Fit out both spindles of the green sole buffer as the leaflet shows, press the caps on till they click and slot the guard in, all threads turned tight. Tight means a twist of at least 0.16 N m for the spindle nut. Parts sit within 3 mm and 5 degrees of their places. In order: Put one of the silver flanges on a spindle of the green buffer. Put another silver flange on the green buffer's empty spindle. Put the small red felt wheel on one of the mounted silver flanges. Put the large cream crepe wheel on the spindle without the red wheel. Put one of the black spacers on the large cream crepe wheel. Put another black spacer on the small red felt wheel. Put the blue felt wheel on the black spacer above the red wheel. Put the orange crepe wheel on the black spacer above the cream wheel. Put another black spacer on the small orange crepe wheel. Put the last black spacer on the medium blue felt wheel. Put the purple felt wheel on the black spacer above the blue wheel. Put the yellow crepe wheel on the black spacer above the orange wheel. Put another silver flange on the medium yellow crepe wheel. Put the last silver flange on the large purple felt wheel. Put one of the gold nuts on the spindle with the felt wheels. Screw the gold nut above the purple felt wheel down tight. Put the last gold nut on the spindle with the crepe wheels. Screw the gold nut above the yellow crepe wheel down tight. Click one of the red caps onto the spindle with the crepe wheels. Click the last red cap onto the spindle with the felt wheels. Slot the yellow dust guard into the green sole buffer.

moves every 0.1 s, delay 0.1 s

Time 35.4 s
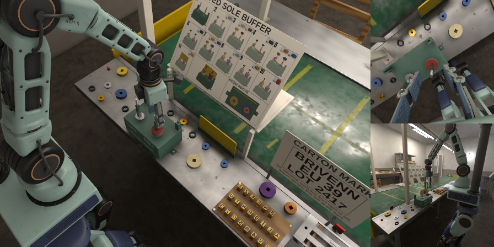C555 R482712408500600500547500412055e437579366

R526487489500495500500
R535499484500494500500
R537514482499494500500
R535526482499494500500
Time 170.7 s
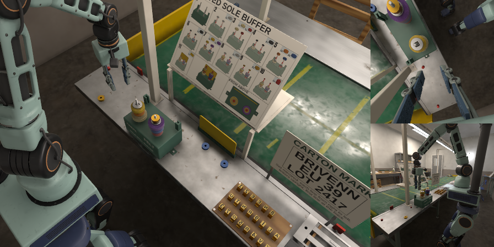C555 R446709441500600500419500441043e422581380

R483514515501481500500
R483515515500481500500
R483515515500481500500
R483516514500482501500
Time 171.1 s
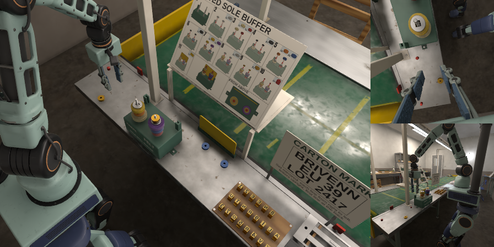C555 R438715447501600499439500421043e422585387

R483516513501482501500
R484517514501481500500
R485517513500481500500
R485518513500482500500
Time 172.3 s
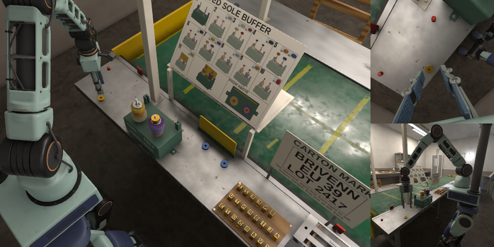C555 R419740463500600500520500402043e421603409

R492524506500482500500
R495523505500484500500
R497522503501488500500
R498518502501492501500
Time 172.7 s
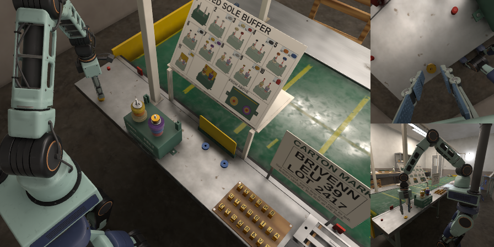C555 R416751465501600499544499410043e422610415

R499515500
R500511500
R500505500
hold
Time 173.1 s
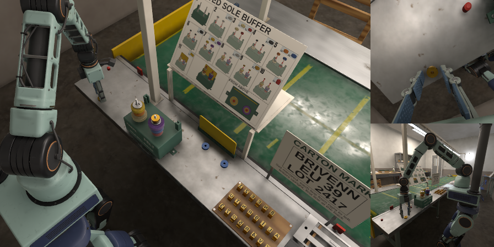C555 R416757466500600500548500412043e422614417

R500500499
hold
R500502500
R500506500
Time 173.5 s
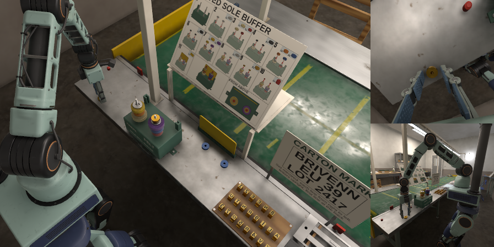C555 R416757466500600500548500412043e422614417

R500508500
R500506500
R500503500
hold
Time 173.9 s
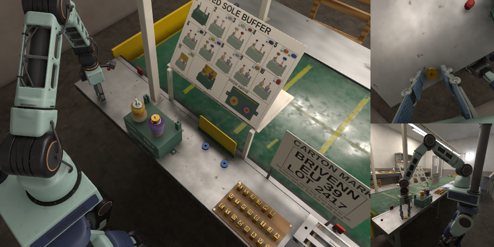C555 R416759466500600500548500412043e422615418

hold
R500500500500500500474
hold
hold
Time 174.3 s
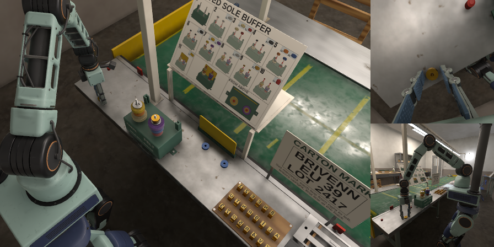C555 R415760466500600500548500412033e422616418

hold
hold
hold
R501499500
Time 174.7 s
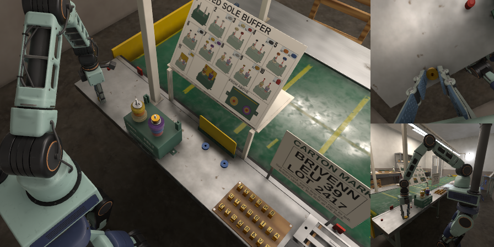C555 R415760466500600500548500412028e422616418

R501491499e504494495
R503480498e505486490
R511469494500499500500e509477483
R520464490e514473478
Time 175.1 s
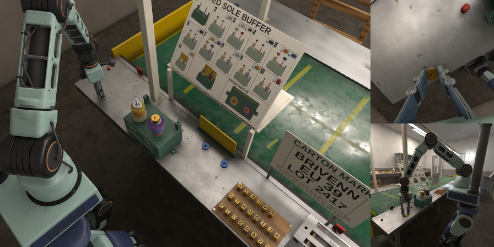C555 R418752464500600501549501413028e424610414

R528462485e518471473
R531463483e518473471
R532464481e517474470
R533465479499499500500e515475468
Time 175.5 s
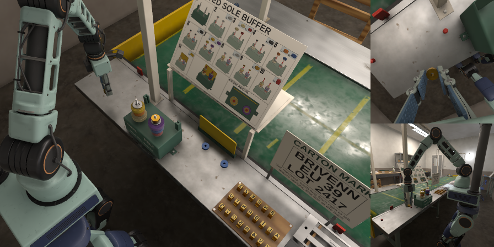C555 R431735457500600501549501413028e432597401

R533465477e513476467
R532466476e510478466
R532467475
R531469473
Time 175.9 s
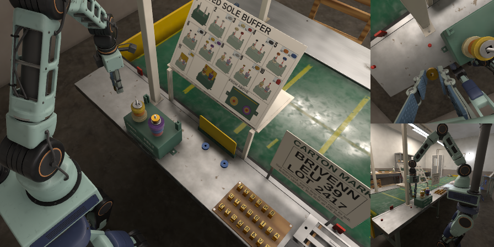C555 R445721447500600501550501413028e437587386

R532470471499499500500
R531473470
R532477470
R529481472
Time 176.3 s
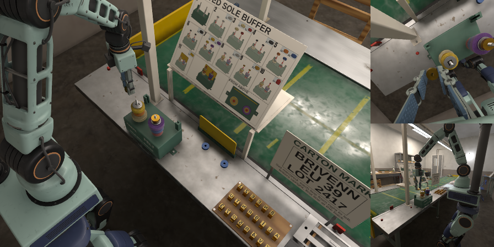C555 R459708434500600500551501414028e436580371

R522488478
R514492486500500499500
R507496493
hold
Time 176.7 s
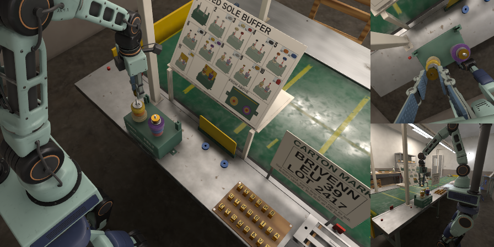C555 R466704427500600501551500414028e435578366

hold
hold
R497503500
R494507499
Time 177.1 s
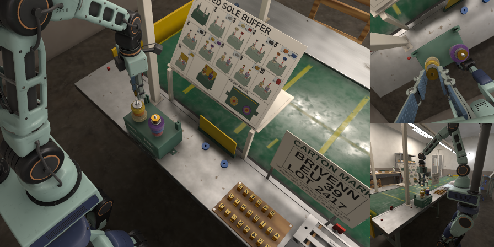C555 R465705427500600500551500414028e435578366

R493509498
R495508499
R497509499
R499510500
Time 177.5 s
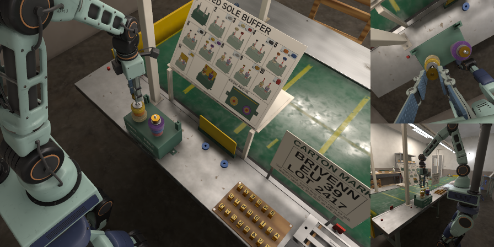C555 R463709426500600500551500414028e436579368

R500509500
R500509500
R500510500
R500509500
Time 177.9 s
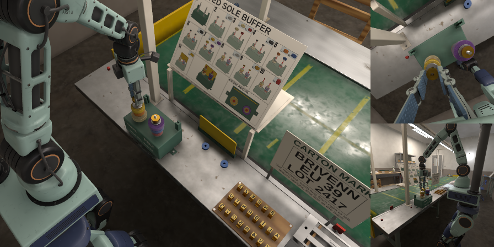C555 R463713426500600500551500414028e438580370

R500507500
R500505499
R500503499
hold
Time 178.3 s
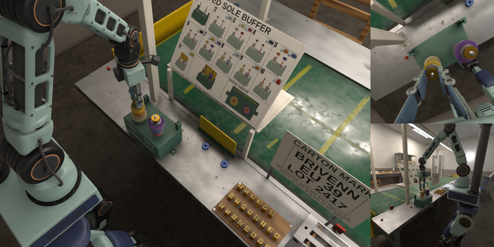C555 R463715426500600501551500414027e439581371

hold
R501501499499520500500
R501501499499540500500
R501501499500547500500
R501501499500549500500
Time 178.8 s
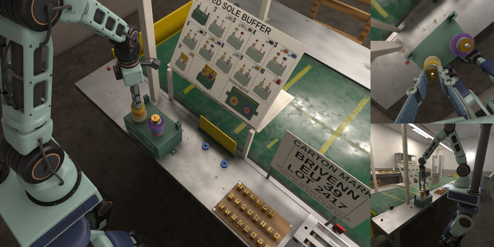C555 R463715426500600500515500401027e436581373

R500501499500549500500
R500501499500548500500
R500501499500549501500
R500501499500548501500
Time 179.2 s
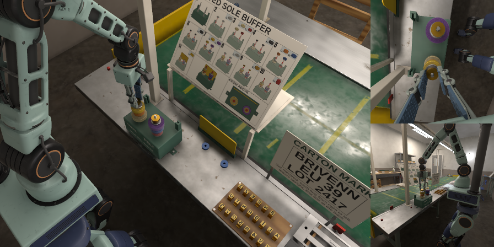C555 R463715426500600500445500416027e433580374

R500501499500548500500
R500501499500548500500
R500501500500547500500
R500501500500548500500
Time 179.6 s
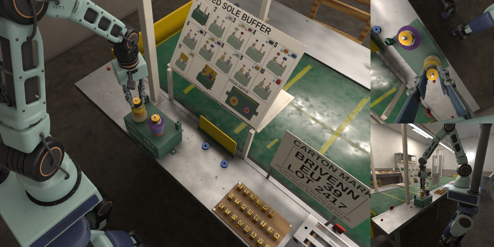C555 R463716426500600500404500473027e429580376

R500501500500549501500
R500501500500545501500e496501504
R500501500500527500500
R500501500500509500500
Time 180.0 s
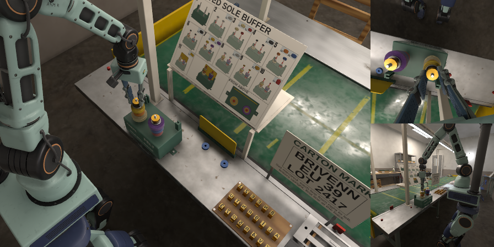C555 R462716426501600500408500539027e427581377

hold
hold
R501500501500499501513
hold
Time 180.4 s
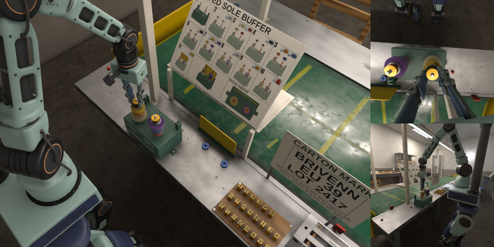C555 R462716426500600500410500543027e427581378

R501500501500496500500
R500500501500490500500
R500499501500473500500
R500500500500455499500
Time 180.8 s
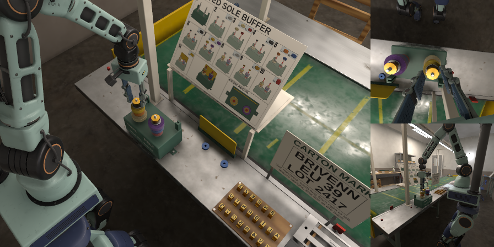C555 R463716426500600500405500531040e428581377

R500500500500447499500
R500500500500446500500
R500500500500446500500
R500500499500446500500
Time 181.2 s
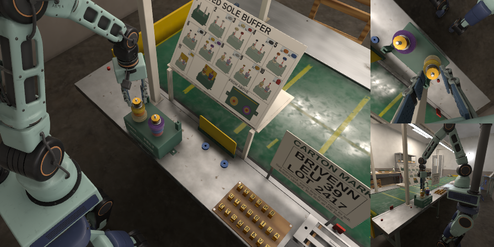C555 R463716426500600500411500454040e432581375

R499500500500445500500
R500500500500446500500
R500500500500444500500
R500500500500445500500
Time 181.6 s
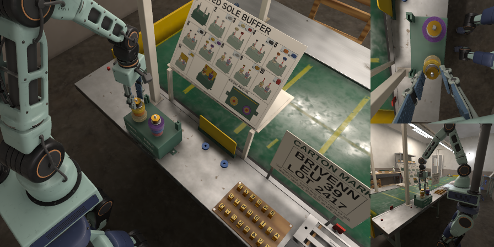C555 R463715426500600500474500403040e435580373

R500500500500446500500
R500500500500445500500
R500500500500446500500
R500500500500445500500
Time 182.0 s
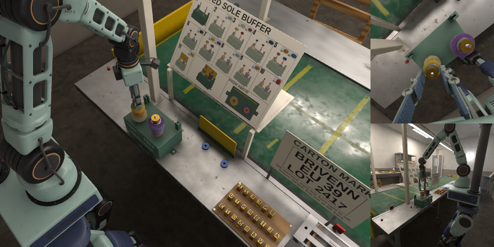C555 R463715426500600500554500416040e439581371

R500501500500445500500
R500501500500445500500e513502493
R500500500500446500500
R500499499500445500500
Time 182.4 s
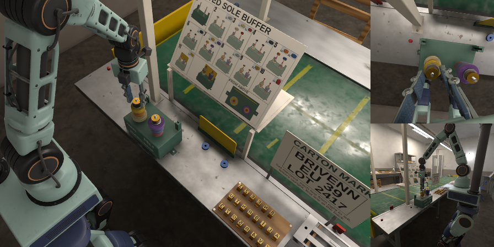C555 R463716426500600500598500482040e444582369

R500500499500444500500
R500501500500445500500
R500501500500446500500
R500500500501446500500
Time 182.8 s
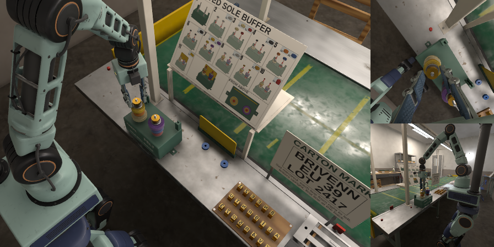C555 R463716426500600500579500562040e449583366

R499500500501446500500
R499500500500446500500
R500500500500446500500
R500500500500445500500
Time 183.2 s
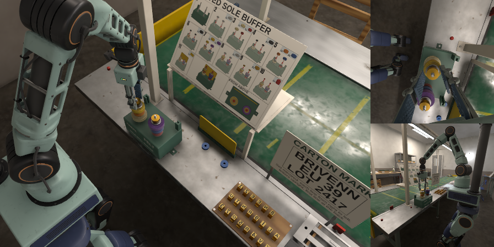C555 R462715426500600500508500600040e455585363

R500500499500446500500e520508491
R500501500500445500500
R500501500500445500500
R500500500501449500500
